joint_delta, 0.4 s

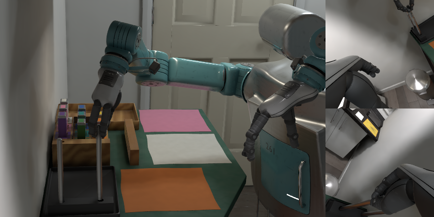R joints 114 17 -64 70 76 -82 -1, 670 -54 1014, 13 -11 -98, 65 76 0, 0, tips 16 39 124, 21 49 123, 3 56 126. L joints 148 62 -80 134 100 -98 73, 418 221 1043, 0 0 -100, -100 0 0, 96, tips 15 12 123, 21 -106 124, 4 -106 125. Torso joints 134. Base. Camera 1034 893 1416, -45 -83 -32, -88 47 4

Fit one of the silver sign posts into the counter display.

R560466523416521457463500t499517493i499492496m502487493
